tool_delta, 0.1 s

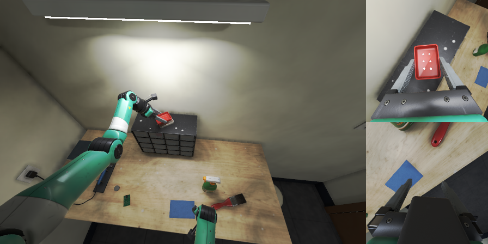R 89 842 29, 0 100 0, 64 0 -77, 80. L -123 583 500, 50 83 27, 49 -1 -87, 64. Base. Camera 944, 0 78 62, 100 0 0

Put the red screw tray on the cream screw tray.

R500500500500500500500 L503491515501500501495 B500500500
